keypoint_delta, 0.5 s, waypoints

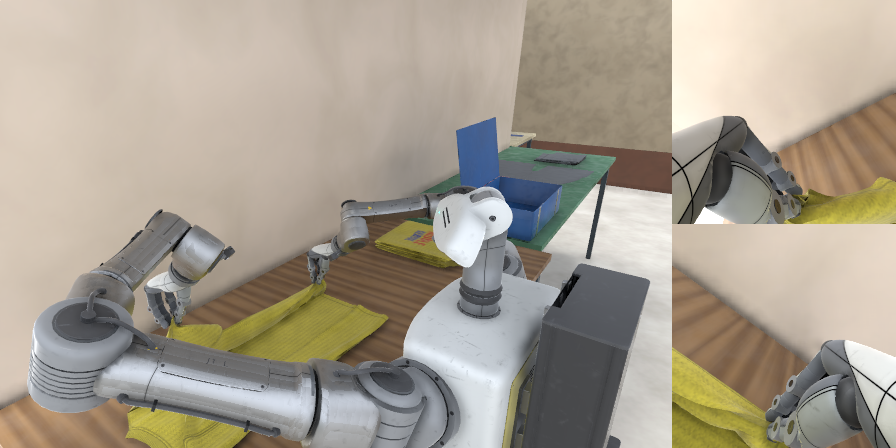R -76 667 1228, -13 99 11, -76 -17 63, 0, tips 17 43 135, 26 55 136, 9 56 136, -11 51 131. L -372 538 827, -7 100 6, 89 9 -44, 0, tips 17 -43 134, 26 -55 136, 6 -54 136, -11 -51 132. Base. Camera 741, -1 36 93, 100 2 0

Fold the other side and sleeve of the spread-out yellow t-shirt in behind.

R526509480489499508483494514t505538481i493478489m496488494r500501500 L557531452499501495503501502t505466483i494523489m500511494r500500500 B500500500
